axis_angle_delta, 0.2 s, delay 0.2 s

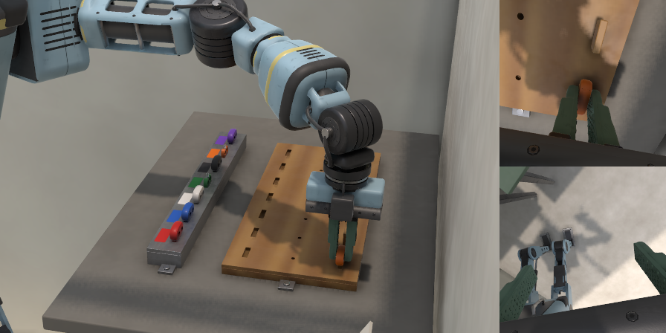R 331 -320 332, 0 0 -100, 0 -100 0, 110. L 646 409 42, 0 0 -100, 84 54 0, 12. Base. Camera 1327 -462 720, -64 63 -44, 70 72 1

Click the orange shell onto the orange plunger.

left position: -0.1 0.0 2.4; gripper: 0.0
